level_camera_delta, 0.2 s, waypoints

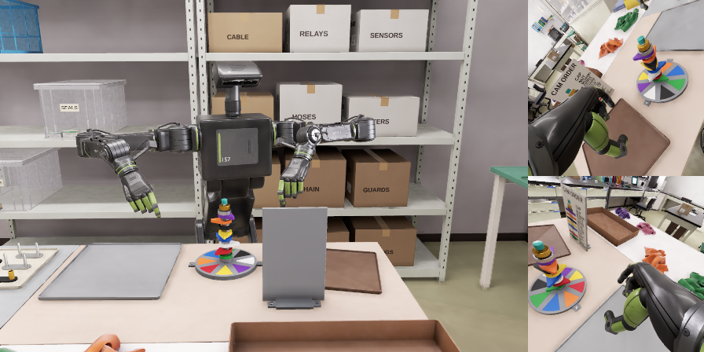R -324 440 1205, 34 93 15, 42 0 -91, 40, tips 15 9 115, 15 85 116, 6 44 74, -10 40 66, -21 39 60. L 80 440 1309, -1 100 0, 51 1 86, 40, tips 15 -9 115, 15 -84 116, 7 -44 74, -10 -40 66, -21 -40 60. Base. Camera 642, 0 26 96, 100 0 0

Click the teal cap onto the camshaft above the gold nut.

done
